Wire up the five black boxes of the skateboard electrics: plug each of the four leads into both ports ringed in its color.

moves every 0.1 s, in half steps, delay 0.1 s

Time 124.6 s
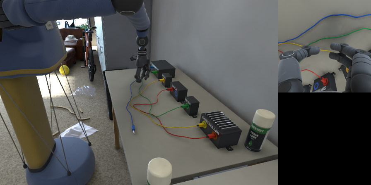C528 R504629523501600501551499586026t500475658i515524660m485524660e486503424

R486500372498536501500e451506377
R486500375498534501500e446506386
R486500372498534501500e438508383
R487500374498534501500e432510384
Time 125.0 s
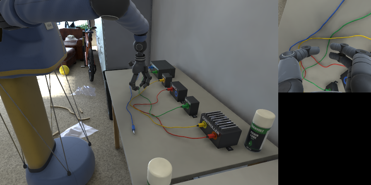C528 R501630495500600500572499570026t500475658i515524660m485524660e474504399

R487500374500534500500e425512388
R485500373498534501500e421512394
R486502370498536501500e417514399
R486502372498536501500e413512405
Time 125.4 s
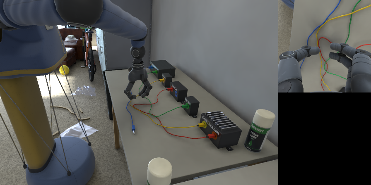C528 R498630467500600501587500549026t500475658i515524660m485524660e456506376

R486502375498534501500e409512409
R485504378497532499500e409518418
R487508387499528498500e412518428
R489516400498524501500e425518442
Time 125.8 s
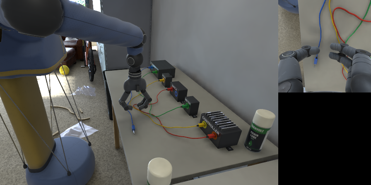C528 R495631444500600501596500529026t500475658i515524660m485524660e441508362

R490524420498518501500e442524458
R494524440497512499500e461518473
R495522460497508499500e476512483
R496512479
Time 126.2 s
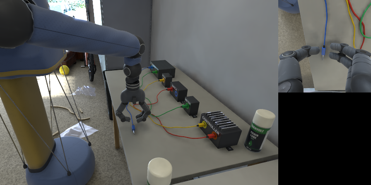C528 R494637427500600500599500517026t500475658i515524660m485524660e427512352

R495504491
R497498499
hold
hold
hold
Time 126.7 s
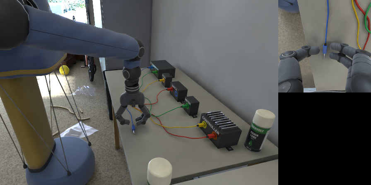C528 R493638426500600500599500517026t500475658i515524660m485524660e426513351

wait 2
R500506500500502500500i500499500m500499500
R499516498t500503499i500497499m500497499
R499524498t500501500i500499500m500499500
R500526500t500504499i500496499m500496499
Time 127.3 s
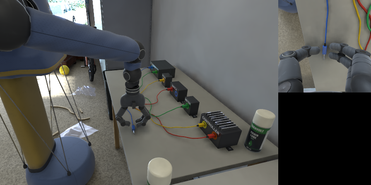C528 R494642425500600500599500516023t500477658i515522660m485522659e427514352

R498518501t500500501i500499500m500499500
R498510501t500503499i500497499m500497499
Rt500499501i500501501m500501501
hold
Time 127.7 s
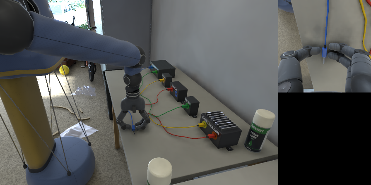C528 R494645425500600500599500516019t500478658i515520659m485520659e428515352

Rt500498501
Rt500497501i500502501m500502501
Rt500503501i500497501m500497501
R497500504t500504501i500496501m500496501
Rt500505500m500495500
Rt500504500i500495500m500495500
